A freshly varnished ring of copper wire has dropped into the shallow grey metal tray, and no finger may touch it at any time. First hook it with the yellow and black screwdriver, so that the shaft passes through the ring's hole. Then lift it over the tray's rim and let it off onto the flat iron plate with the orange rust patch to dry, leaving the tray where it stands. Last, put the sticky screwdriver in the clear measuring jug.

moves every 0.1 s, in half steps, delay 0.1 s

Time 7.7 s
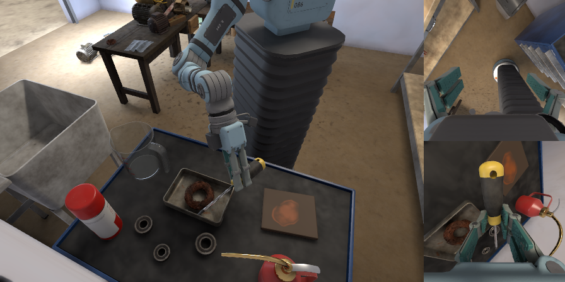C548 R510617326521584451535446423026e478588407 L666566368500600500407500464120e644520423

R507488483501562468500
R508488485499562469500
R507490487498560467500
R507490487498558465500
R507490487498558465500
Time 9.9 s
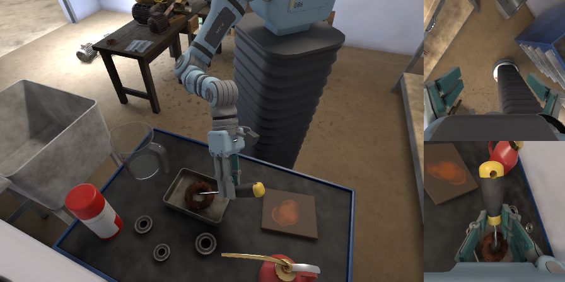C548 R505623322507575434435454440026e478593414 L666566368500600500407500464120e644520423

R488508506
R484502508
R482500509
R481500508
R480504506 L498498501
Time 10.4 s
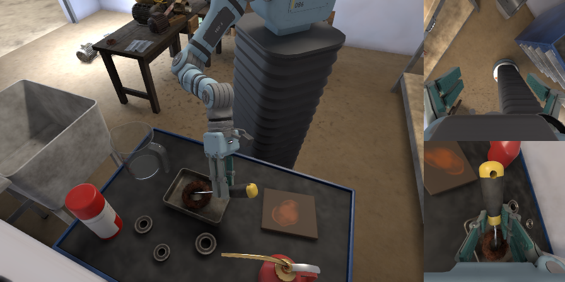C548 R501624323506576435436453439026e474591415 L666566368500600500407500464120e644520423

R481508508501500502500
R488510504502500504500
R496514502504500507500
R503514496505500509500
R504518495506500511500
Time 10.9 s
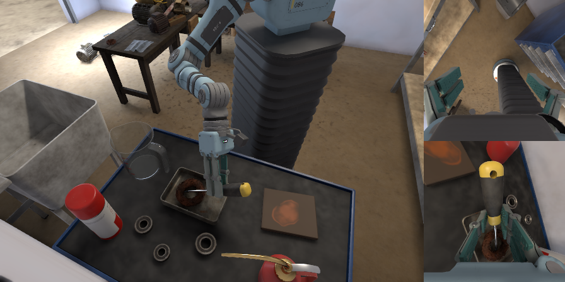C548 R499625325502577436439450438026e475592415 L666566368500600500407500464120e644520423

R504518495506502511500
R504520495506500511500
R503520496506500512500
R503520496508500511500
R502520495508500511500
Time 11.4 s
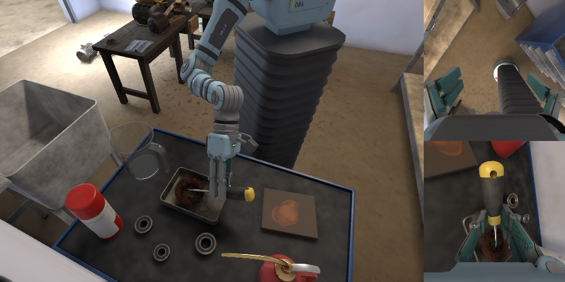C548 R500627324490579440446445436026e485598412 L666566368500600500407500464120e644520423

R503522496509500513500
R501522497506500512500
R499520498506500511500
R489518501506500508500
R480516506505502504500
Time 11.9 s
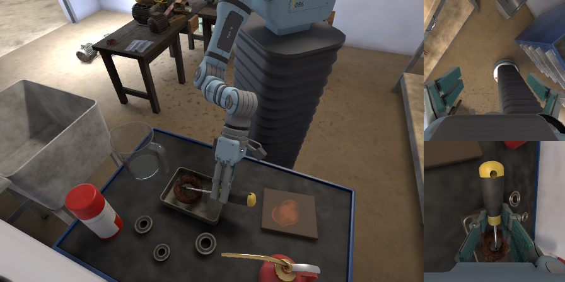C548 R501630324478580445455441433026e493601410 L666566368500600500407500464120e644520423

R484514504503502501500
hold
hold
hold
R497504499500500491500
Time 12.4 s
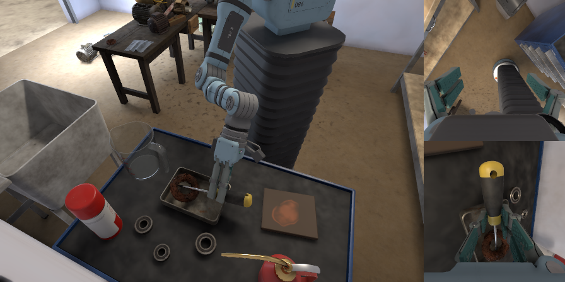C548 R499630325475580446456441432026e493601410 L666566368500600500407500464120e644520423

R497496499497500486500
R496488497495500482500
R497486499495500482500 L497500499
R494484501492500481500
R493486504492500481500
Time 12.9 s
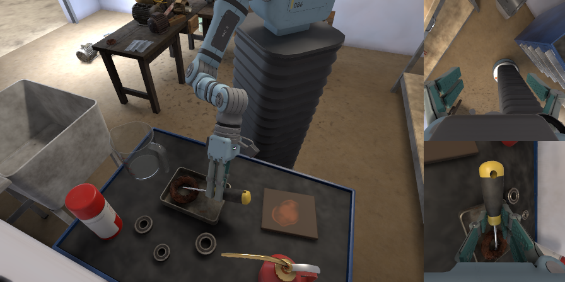C548 R498627325487581442448445435026e484597412 L665566368500600500407500464120e644519423

R496490505495500487500
hold
hold
hold
R504492503495498491500
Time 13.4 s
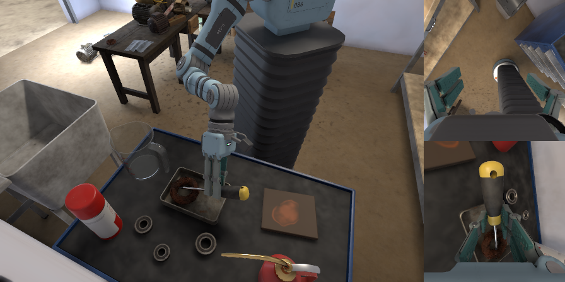C548 R497626325492580441445447436026e479594413 L666566368500600500407500464120e644519423

R507482505492498480500
R505476506489500474500
R502476504491500473500
R506480499493498479500
R513486495495500487500
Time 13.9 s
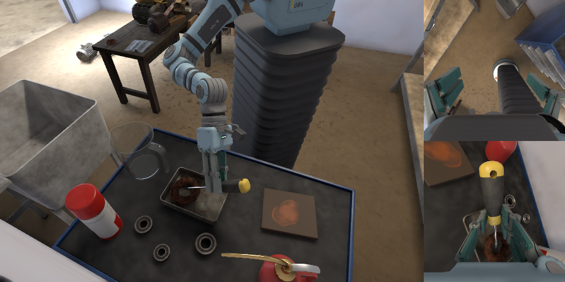C548 R498621326508575435435454439026e468586417 L665566368500600500407500464120e644519423

R515490494497500495500
R510492497
R504494498
hold
hold
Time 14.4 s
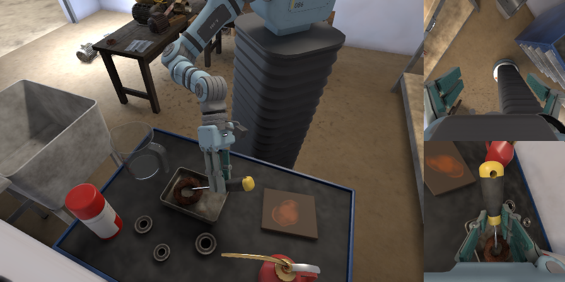C548 R500620325510574434434455440026e469586416 L666566368500600500407500464120e644519423

R499500503
R499502503
R488510504501500502500
R476520506501500506500
R478524505501500506500
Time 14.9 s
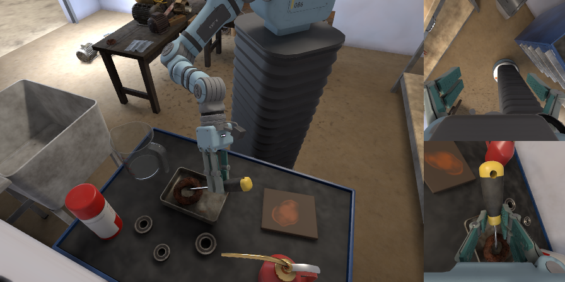C548 R498622325508575434435454440026e468586418 L666566368500600500407500464120e644519423

R487522505503500505500
R496516502504500507500
R502516499504500507500
R505516497505502509500
R505518497506500511500 L499500498
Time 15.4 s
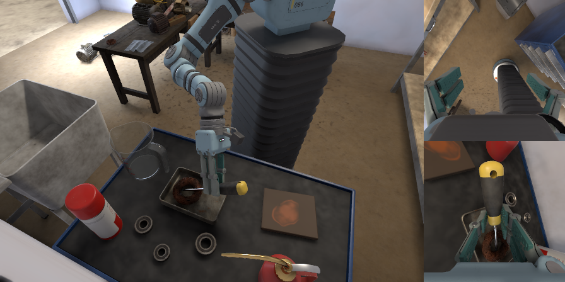C548 R497625326501577436440449438026e472590417 L666566368500600500407500464120e644519423

R504518495506500511500
R503518496506500508500
R503520496507500510500
R503520496508500511500
R503522496507500514500
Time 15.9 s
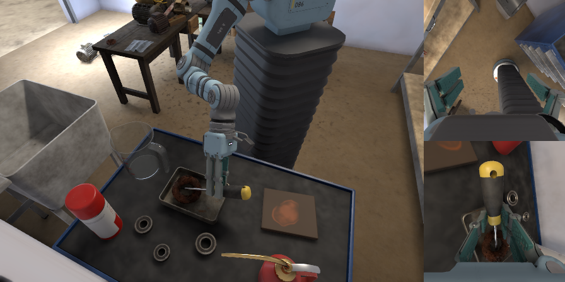C548 R498627325490579440447445436026e481596413 L666566368500600500407500464120e644519423

R503522496507502514500
R503522496509502513500
R499522498509500513500
R490520503506500508500
R482516505505500504500
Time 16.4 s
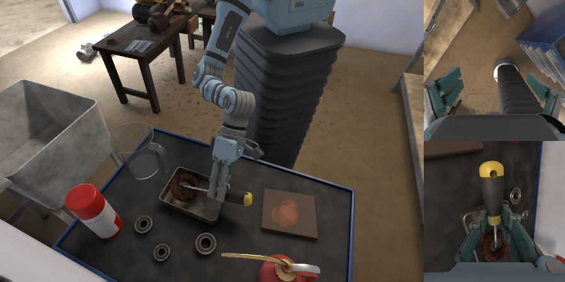C548 R499630325477580445456441432026e491601411 L666566368500600500407500464120e644519423

R484514504
R489512501
hold
hold
R491510500
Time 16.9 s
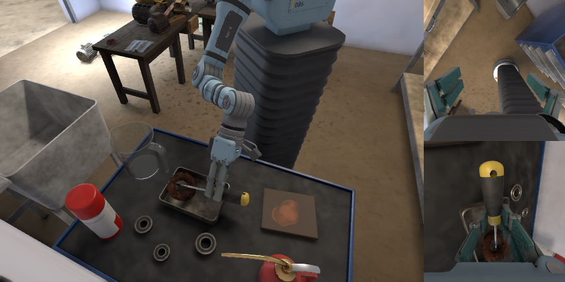C548 R497630326476580446457441431026e490600411 L666566368500600500407500464120e644519423

R486510503
R488504502498500492500
R492496502495500487500
R496488500494502480500
R496484500493502479500
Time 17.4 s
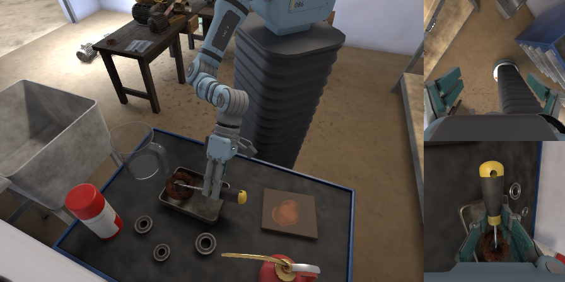C548 R495629326482581444453443433026e484598413 L666566368500600500407500464120e644519423

R492484502492500477500
R491486505492500480500
R493490504495500487500
hold
L500500500
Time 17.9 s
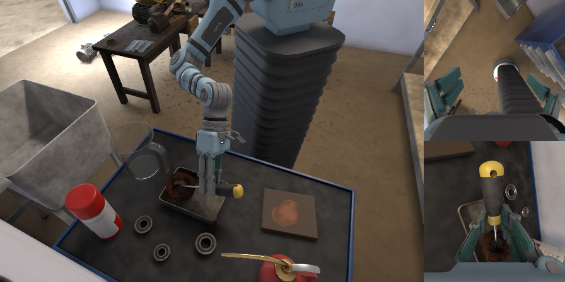C548 R493626327493580440445447436026e474591416 L666566368500600500407500464120e644519423

hold
hold
R494500505496498497500
R489500508495498494500
R485504510496498497500
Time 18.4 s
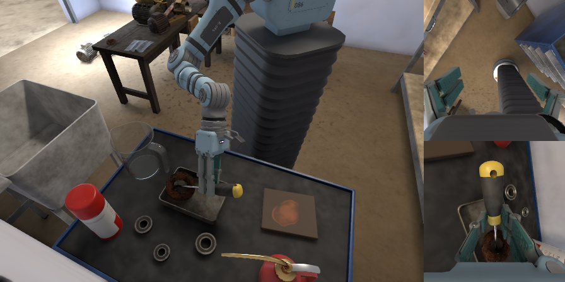C548 R492626328495578438444447437026e471589417 L666566368500600500407500464120e644519423

R486506507501500502500
R493506504502502508500
R500506500504502512500
R506508499503500514500
R506508499503500514500
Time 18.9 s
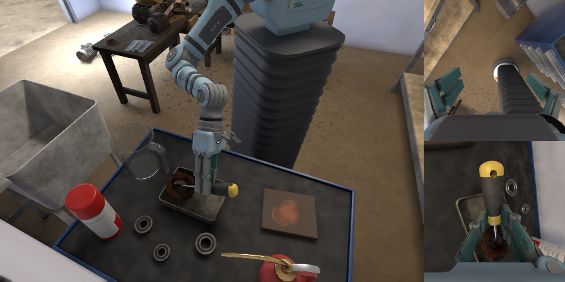C548 R491629328488579440449443435026e473591417 L666566368500600500407500464120e644519423

R506508499505500518500
R506508499506502520500
R508508498506502524500
R508506498506500529500
R508502498501500529500
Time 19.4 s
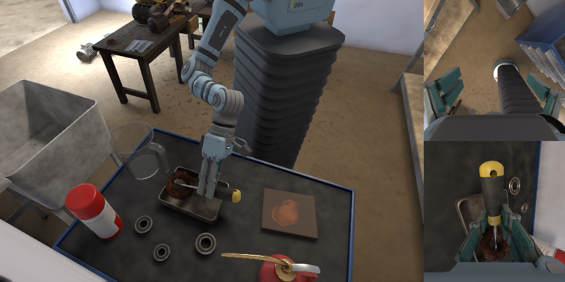C548 R492631328473578444459438433026e486600414 L665566368500600500407500464120e644519423

R508500498497502529500
R509498500494502528500
R509494500493500526500
R509486500497500520500
R506478499500500513500
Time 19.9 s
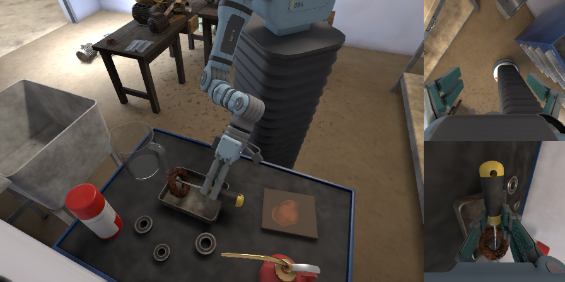C548 R495630327456568442474428435026e499606415 L666566368500600500407500464120e644519423

R504470500
R504464498500500500500
R502462499497500495500
R500462500497500495500
R499474503498500496500
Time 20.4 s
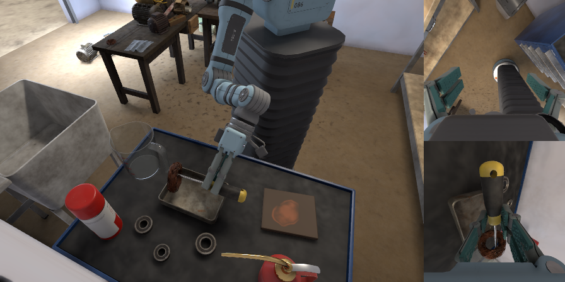C548 R495621327457568441473428436026e498604412 L666566368500600500407500464120e644519423

R499488503
hold
hold
R518496504501494502500
R536492508501486502500
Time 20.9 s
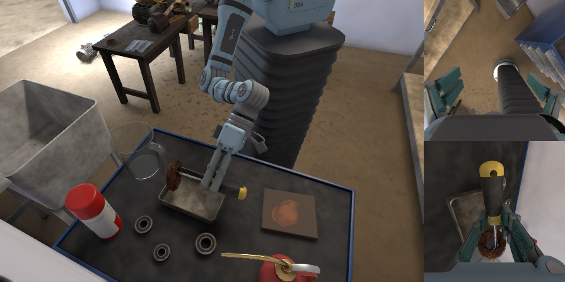C548 R496620327458569440473428436026e497604412 L666566368500600500407500464120e644519423

R556488516499480503500
R572486521500472500500
R587486524500466500500
R594488525500462500500
R596490524500462500500
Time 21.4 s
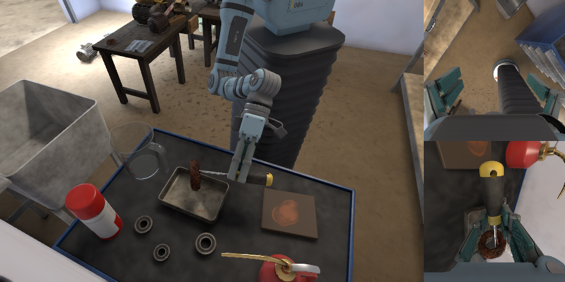C548 R515617332474568431491428432026e506609417 L666566368500600500407500464120e644519423

R597494526502460499500
R593498526502460499500
R590500525502460499500
R587502524502462499500
R587504524499462498500
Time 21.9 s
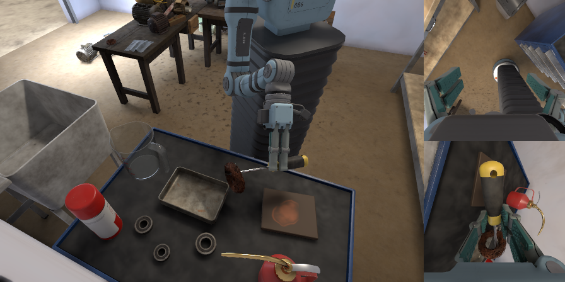C548 R540617338500569428515428432026e519614423 L666566368500600500407500464120e644519423

R585506525499460498500
R583508524502460499500
R580510524502460499500
R577510523499460498500
R569508520499464498500
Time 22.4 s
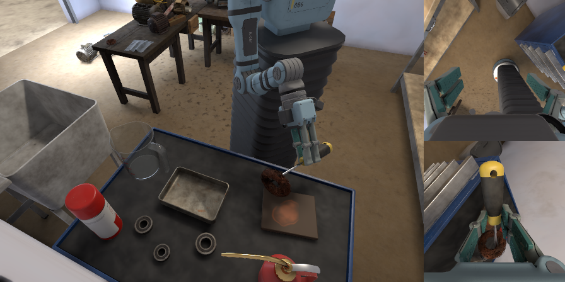C548 R563620345528569433539428442026e528615428 L666566368500600500407500464120e644519423

R558506517501470497500
R543504513502478499500
R530504509500484500500
R516500505498490501500
hold
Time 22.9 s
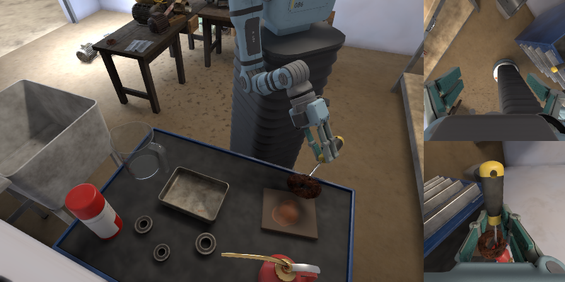C548 R571621347539569439547428448026e532615429 L666566368500600500407500464120e644519423

R499498503
hold
hold
hold
R499492498507500492500
R495484496516500483500
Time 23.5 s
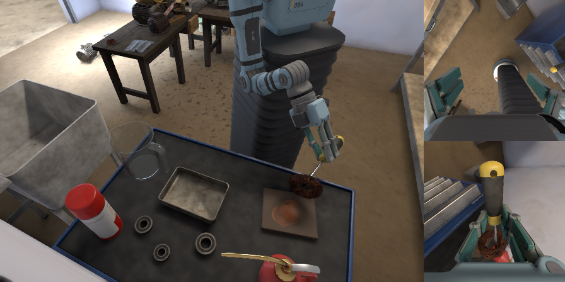C548 R571621347539570440546429448026e531614427 L666566368500600500407500464120e644519423

R492482493520500478500
R488484490520500478500
R485492488519500481500
R484500486513500486500
R483506484505500493500
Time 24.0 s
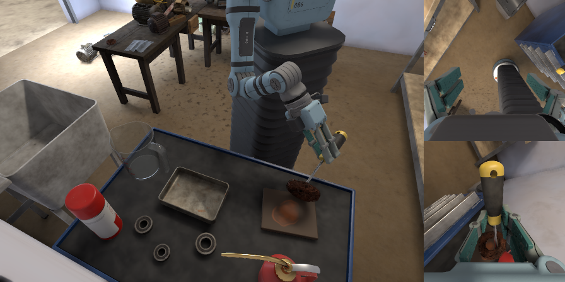C548 R569618344552571453534432434026e517611416 L666566367500600500407500464120e644519423

R480512483
R479516482502500499500
R481520481504500498500
R481516481509502491500
R482510482512502485500
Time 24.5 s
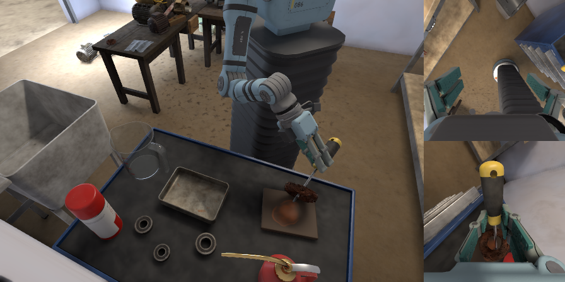C548 R564622340555571456531434432026e509608413 L666566368500600500407500464120e644519423

R484500486515502481500
R487492489514504479500
R488488490513504477500
R488486490510506477500
R489486492508506480500
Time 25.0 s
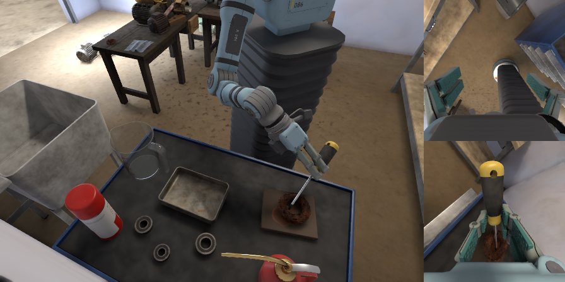C548 R560621336567565464517439423026e501604410 L666566368500600500407500464120e644519423

R491488491506508481500
R492490493506508481500
R493490495505508479500
R493490495503508480500
R493492495502510483500
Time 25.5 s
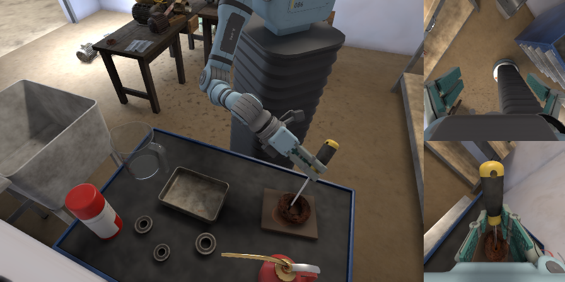C548 R558618334575554462501442419026e495603411 L666566368500600500407500464120e644519423

R495490494503510485500
R495490494503510485500
R493492495502510483500
R493492495502510483500
R493490495503510485500
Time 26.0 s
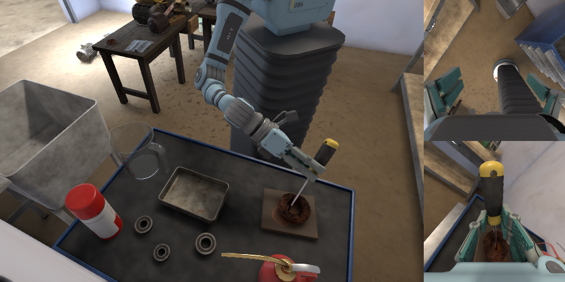C548 R556616332579542456484446418026e492603413 L666566368500600500407500464120e644519423

R493492495503512485500
R493492495502512486500
R495492494502512486500
R495492496503512485500
R495490496503512485500
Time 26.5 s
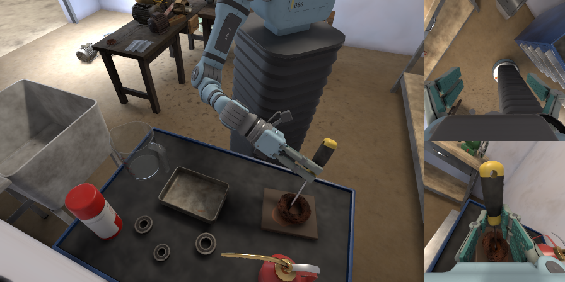C548 R555614330579534450470451419026e490603416 L666566368500600500407500464120e644519423

R497486499504510487500
R502482504506506490500
R505468504505502493500
R505456504504500495500
R504452503
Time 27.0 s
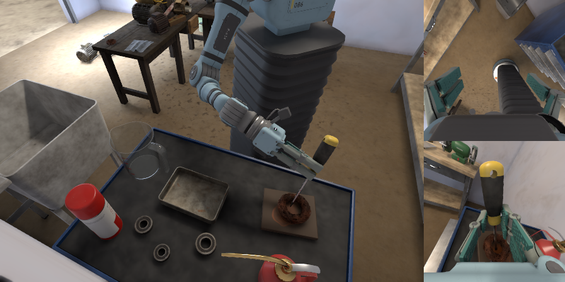C548 R555609331579529446460458419026e487602417 L666566368500600500407500464120e644519423

R501458502
R501472502499500498500
hold
hold
hold
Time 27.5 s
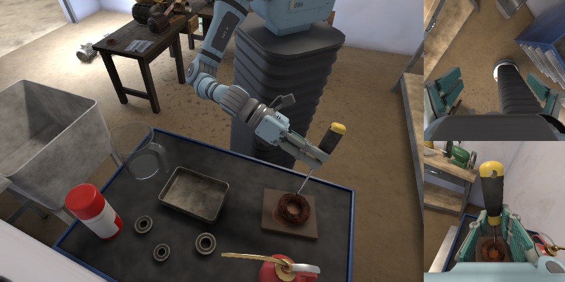C548 R555602331579529446460458418026e486600415 L666566368500600500407500464120e644519423

R496496502499496507500
R488494504498490517500
R475502504494484532500
R462514502491478543500
R448518496488474551500
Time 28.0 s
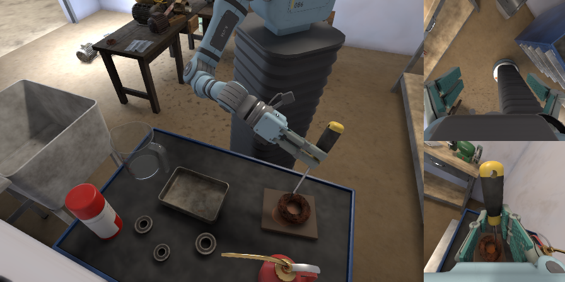C548 R551602331578540452474450417026e483596411 L666566368500600500407500464120e644519423

R435516491485472558500
R419512488482472561500
R413504485480472560500
R404496480479470559500
R397488480479468559500
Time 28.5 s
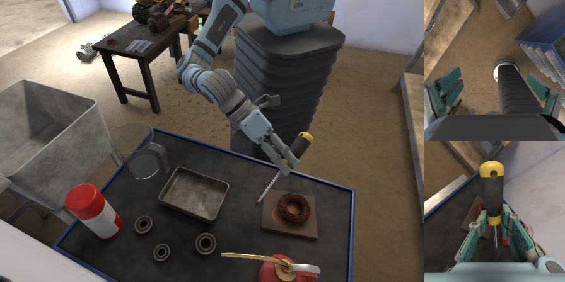C548 R532605329560570461525437426026e479586403 L666566368500600500407500464120e644519423

R389480477480468560500
R381472476480470560500
R375464477481470559500
R372458479484470560500
R369452483487470561500
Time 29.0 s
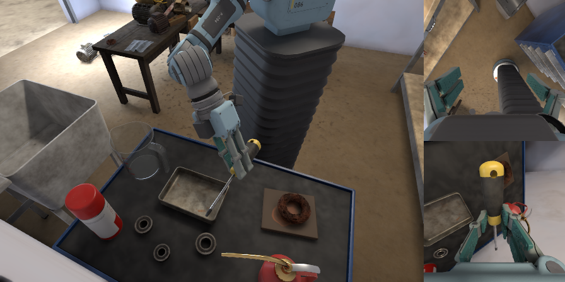C548 R501598323531587461573452451026e476574398 L666566368500600500407500464120e644519423

R370448489490470559500
R367446495493470560500
R368448502498472560500
R370450510504472559500
R367452518510470558500
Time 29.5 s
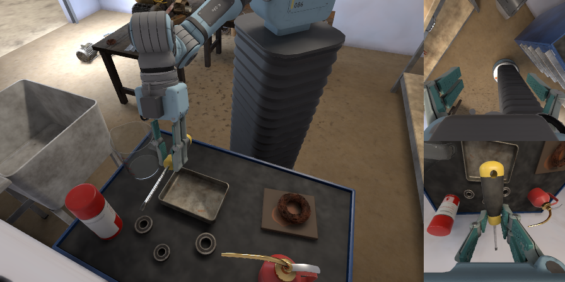C548 R467585321496592460597495477026e474563395 L666566368500600500407500464120e644519423

R373456528518470556500
R379462536526472554500
R388470545536470551500
R400480550543468547500
R418488554548468540500
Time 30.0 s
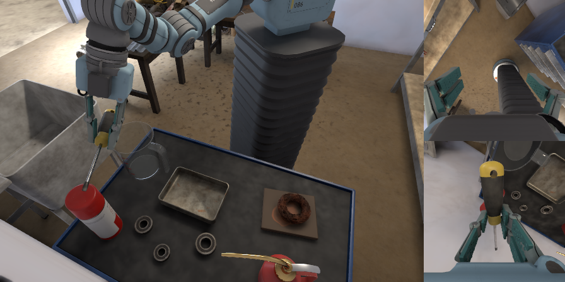C548 R436576330465590475592539510026e474555393 L666566368500600500407500464120e644519423

R434492555552470534500
R449498554555470528500
R462502552559470523500
R476504549562472515500
R487504545562472510500
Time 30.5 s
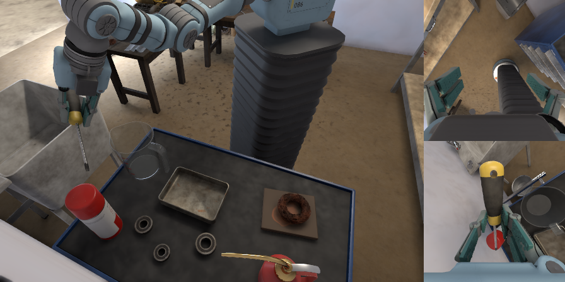C548 R421575344446584505572542555026e477552390 L666566368500600500407500464120e644519423

R497504542565472507500
R503504539564472505500
R507500530557476502500
R510498524552478500500
R511498517540484499500
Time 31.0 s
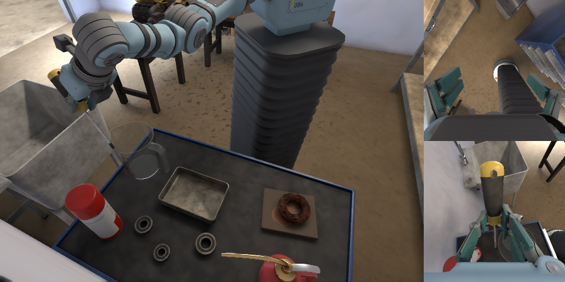C548 R420576354439572534554506584026e482551386 L666566368500600500407500464120e644519423

R508498511527490499500
R505498506513494500500
hold
hold
hold
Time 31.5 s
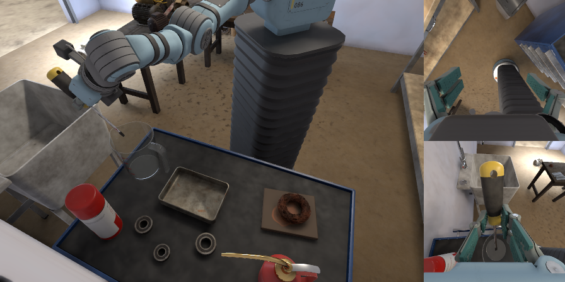C548 R422576356437565541547491588026e484552385 L666566368500600500407500464120e644519423

R509518500504500503500
R518538500505500504500
R526558498505500506500
R531572499505500506500
R534580500508500507500
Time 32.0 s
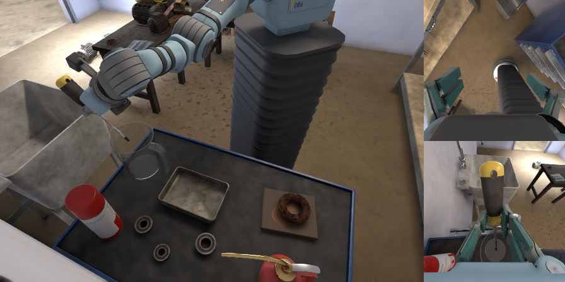C548 R426585355434561543548490587026e485562386 L666566368500600500407500464120e644519423

R532576501505500506500
R530570502505500504500
R524556503
R520544503501502502500
R514536502
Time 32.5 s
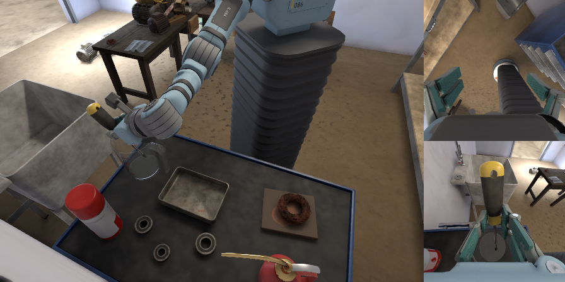C548 R433604356431556546549488587026e490572387 L666566368500600500407500464120e644519423

R512530501500500500500
R509522500
R507516501
R505512502500500500500
hold
